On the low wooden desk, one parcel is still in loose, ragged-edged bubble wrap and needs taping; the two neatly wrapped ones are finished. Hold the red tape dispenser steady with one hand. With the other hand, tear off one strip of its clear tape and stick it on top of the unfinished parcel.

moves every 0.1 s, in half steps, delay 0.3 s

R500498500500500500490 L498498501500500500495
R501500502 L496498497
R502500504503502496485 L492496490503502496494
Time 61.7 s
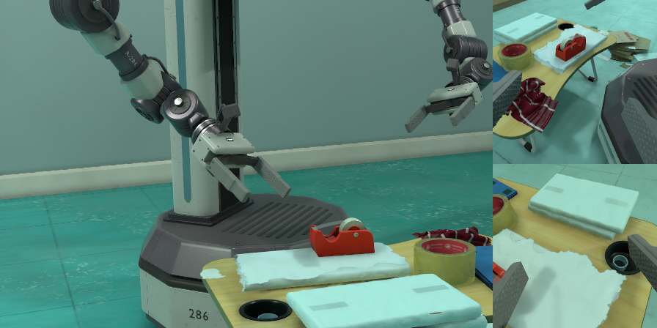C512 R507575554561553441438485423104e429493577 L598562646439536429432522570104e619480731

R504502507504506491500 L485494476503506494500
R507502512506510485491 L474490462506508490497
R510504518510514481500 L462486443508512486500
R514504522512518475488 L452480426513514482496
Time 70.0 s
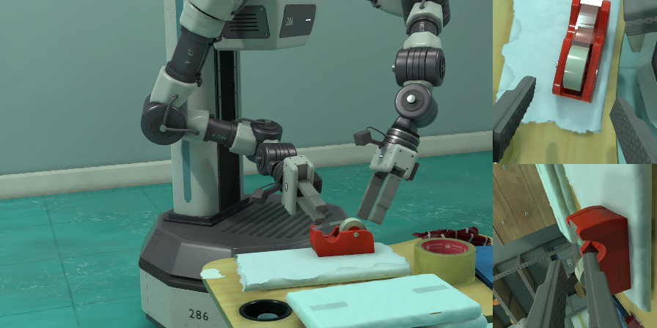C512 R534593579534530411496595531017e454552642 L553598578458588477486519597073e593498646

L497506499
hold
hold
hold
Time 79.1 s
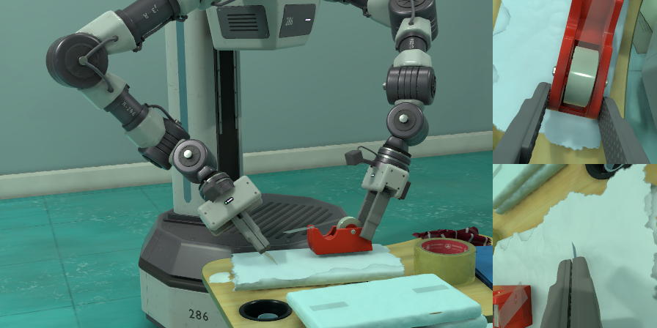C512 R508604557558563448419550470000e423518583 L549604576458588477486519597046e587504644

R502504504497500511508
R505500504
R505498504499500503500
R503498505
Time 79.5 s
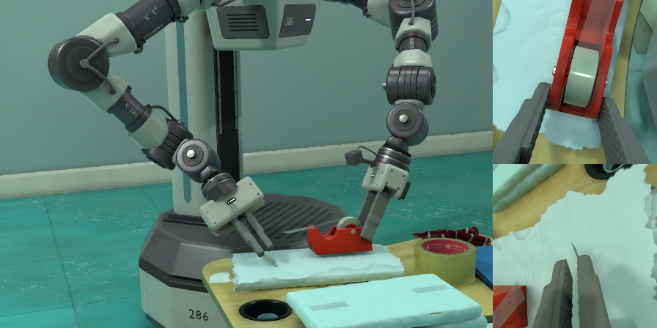C512 R509605557555565447416545469008e423519585 L549604576458588477486519597046e587504644

R502498504498500501500
R498500501497500506500
R496504500495500512500
R493508499493500517500
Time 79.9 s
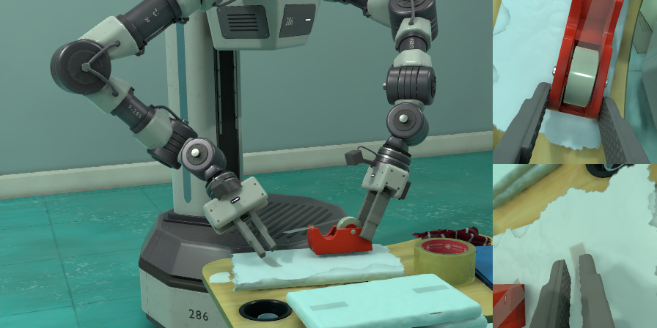C512 R509605558553566446415542468011e424521585 L549604576458588477486519597046e587504644

R492510498492500523500
R494508497489500529500
R494506497486500533500
R495506498486502533500
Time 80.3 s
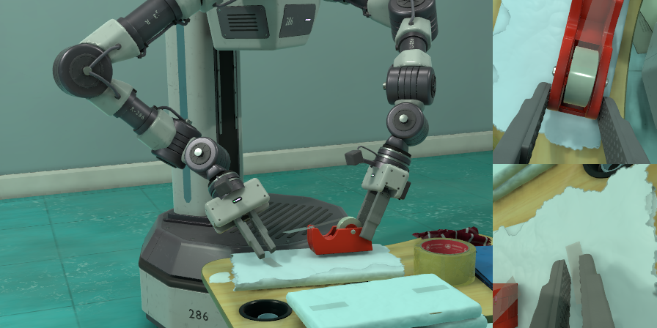C512 R509606558549567445413537467011e424523587 L549604576458588477486519597046e587504644

R496508500490502531500
R496508502494500522500
R498508501495500512500
R498506501497500504500
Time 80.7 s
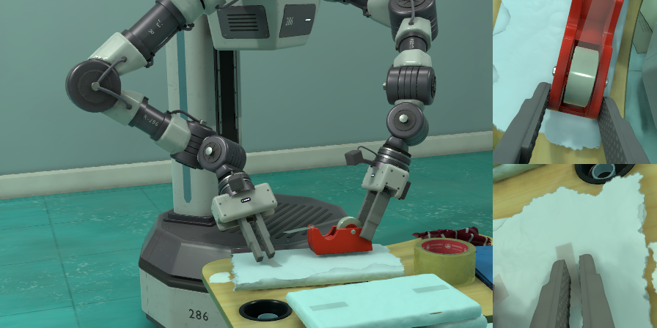C512 R507608557533571438407513465011e428531596 L549604576458588477486519597046e587504644

hold
hold
R498504501
R496498500
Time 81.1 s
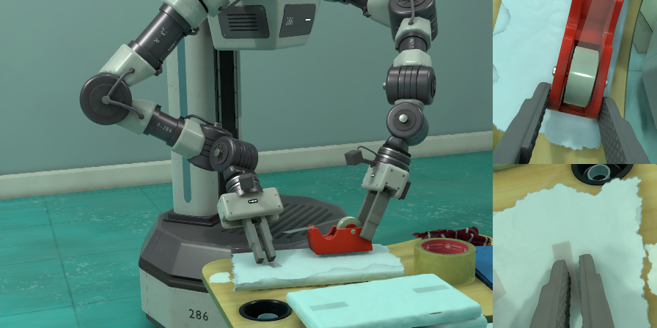C512 R507609557525572436406502465011e431537601 L549604576458588477486519597046e587504644

R496494500
R495486498
R495480498
R495480498
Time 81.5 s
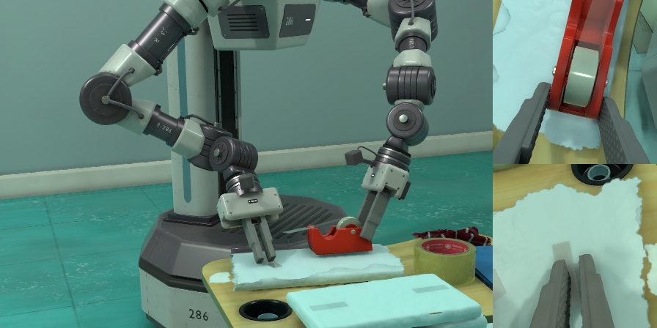C512 R507609557525572436406502465011e431537601 L549604576458588477486519597046e587504644

R497486499
R498490501
hold
hold
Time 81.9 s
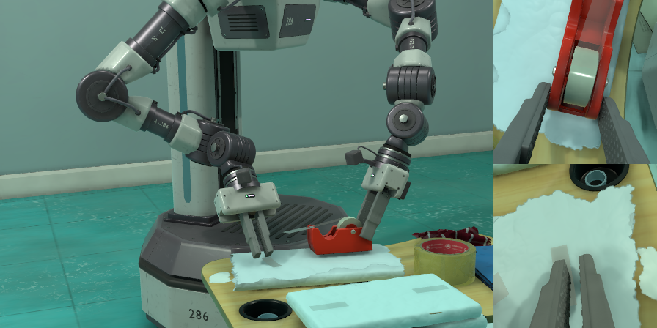C512 R506607557525572436406502465011e429535600 L549604576458588477486519597046e587504644

hold
R502502504508500502503
R504506507518500504496
R508510511528500505500
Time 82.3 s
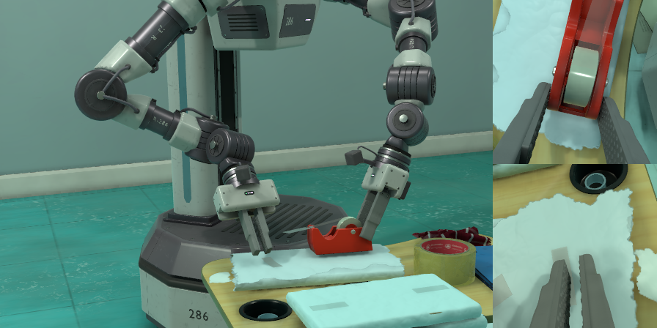C512 R506605557525572436406502465011e429535600 L549604576458588477486519597046e587504644

R509510516533500507492
R508508514532500508500
R507504512527500508500e522424369
R505504513524500507495
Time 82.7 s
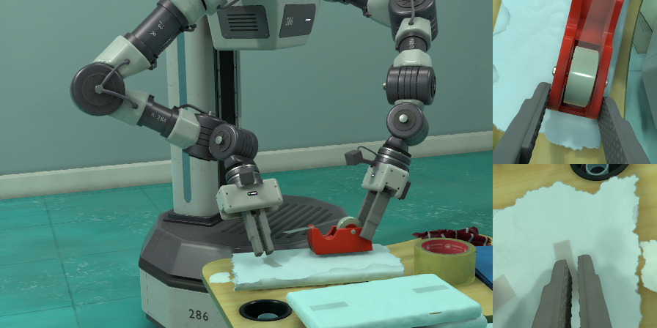C512 R507607558523581447406504465005e429532593 L549604576458588477486519597046e587504644

R505504518525500504500e555426376
R501506515526500506500e568434383
R496506514527500508500e568450408
R490508508523502508500
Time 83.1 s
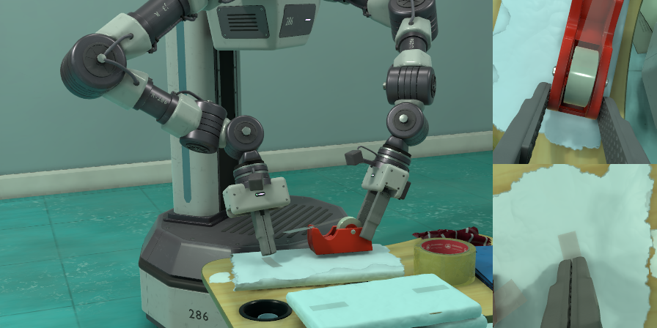C512 R509609560519591462406506466000e433519570 L549604576458588477486519597046e587504644

R490512508517502507500
R494516506
R499516503
hold
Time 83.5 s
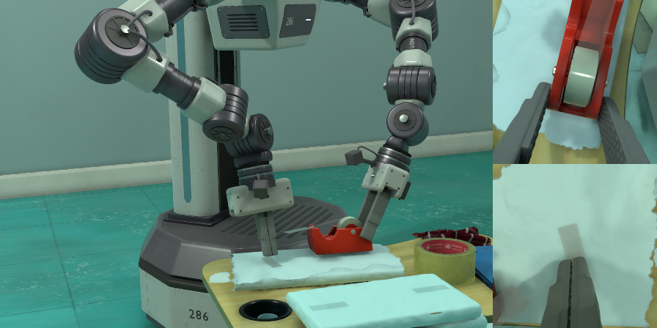C512 R508610562515596476405507468000e444510553 L549604576458588477486519597046e587504644

hold
R501500502
R501494502
R503490494
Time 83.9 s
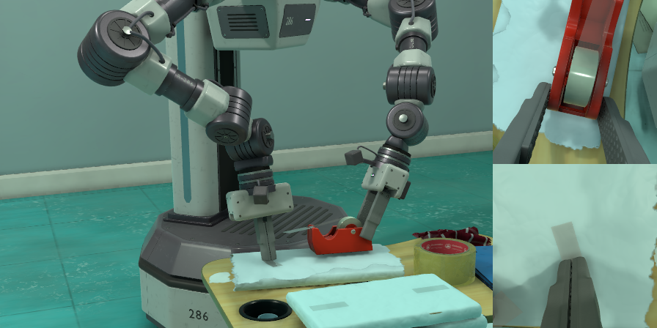C512 R508612563514597479405507468000e446511552 L549604576459588477486519597046e587504644

R507488483
R508494477
R507504480
R503510489
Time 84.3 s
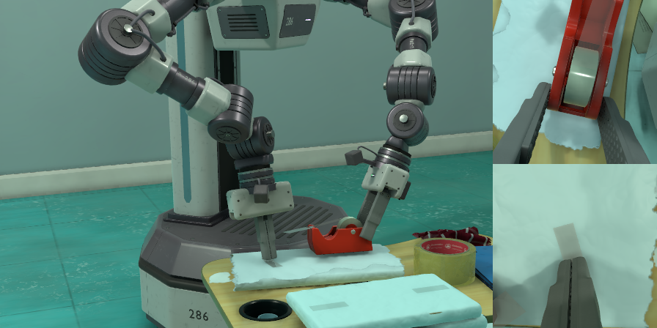C512 R508611562514597479405507468000e446510551 L549604576458588477486519597046e587504644

R501512497
R501508502
hold
R500500500
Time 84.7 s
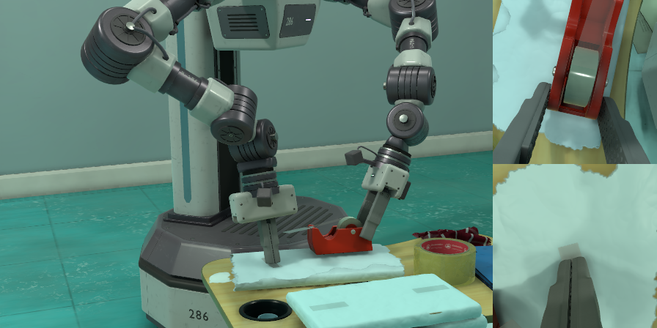C512 R510612558514597479405507468000e447510550 L549604576458588477486519597046e587504644

R500492500
R504490491
R507490480
R508496477
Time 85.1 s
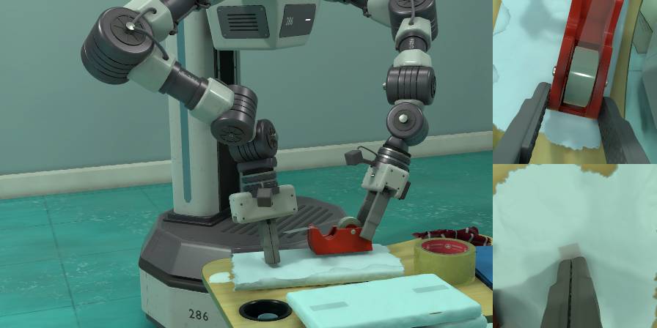C512 R509612558514597479405507468000e447510550 L549604576458588477486519597046e587504644

R507504483
R502510492
R501510497
R500508500
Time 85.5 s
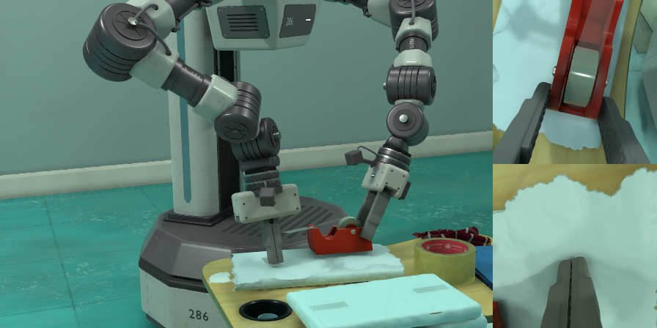C512 R511611554514597479405507468000e449508549 L549604576458588477486519597046e587504644

R500506500
R500498500
R500488500
R500482500
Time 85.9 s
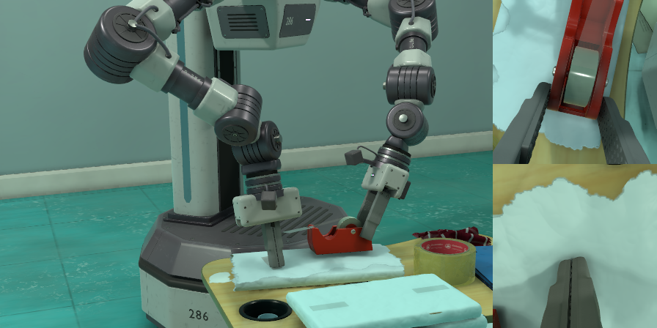C512 R511612554514597479405507468000e449509549 L549604576459588477486519597046e587504644

R498478501
R498484501
hold
hold
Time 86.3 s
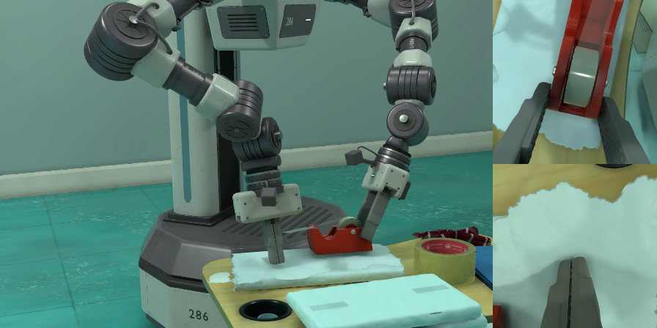C512 R511611554514597479405507468000e449508548 L549604576458588477486519597046e587504644

R498492501500500500510 L500498500500500500510
R496482500497500499516 L500498500500500500520
R490464499
R485452497495500498525 L499500503500500500520
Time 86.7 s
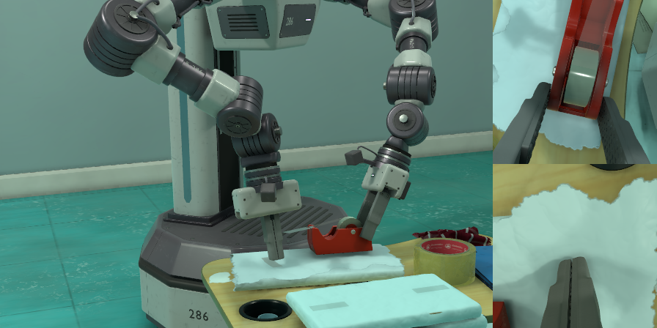C512 R511609554514597479405507468000e449506547 L549604576458588477486519597046e587504644

R483442498493498499500
R481440503491500500522
R482436508492500498500
R482436512492500498515 L500496500
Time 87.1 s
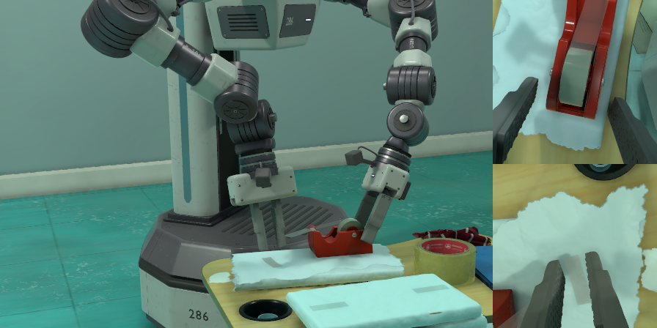C512 R509601553515596476405507468027e450498544 L549605576458588477486519597074e587504644

R481440515493498499500 L504490503
R484444513493500499500 L507482505
R486458508 L515468510
R490476503497500499500 L520454512
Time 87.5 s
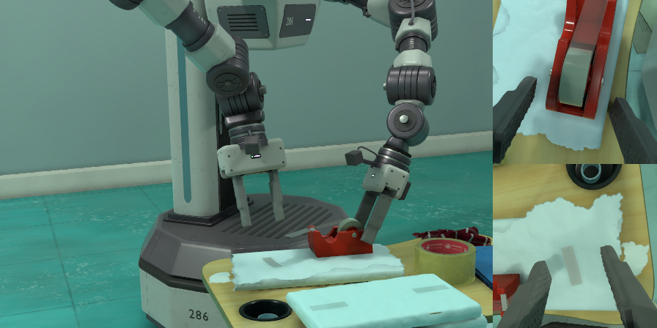C512 R505589555516594471406505467050e458480537 L549604576458588477486519597074e587504644

R496490500 L529438516
R498496501 L534424520
L539418524
L538420523
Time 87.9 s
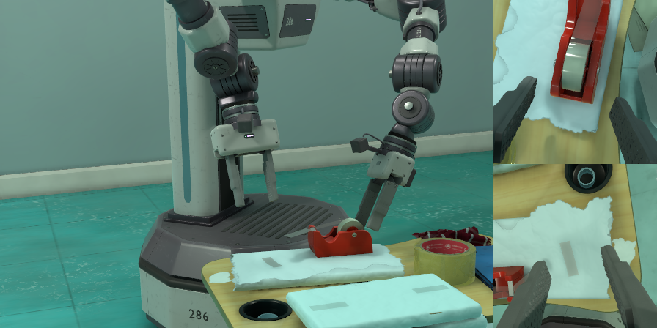C512 R503582556516594468406505467050e465469534 L553597578458588477486519597074e592499645

L527438517
L517460511
L508482507
L502492504
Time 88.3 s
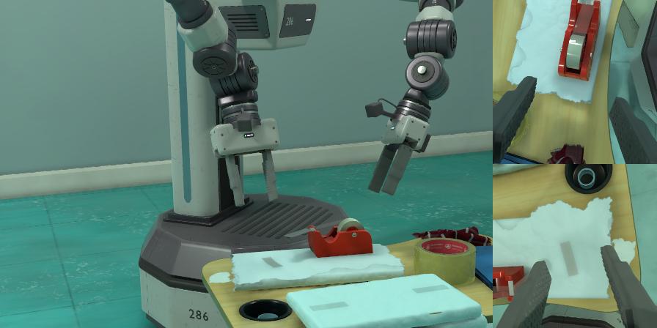C512 R503581556516594468406505467050e465469534 L560582582459588477486519597074e602487651

hold
hold
hold
hold
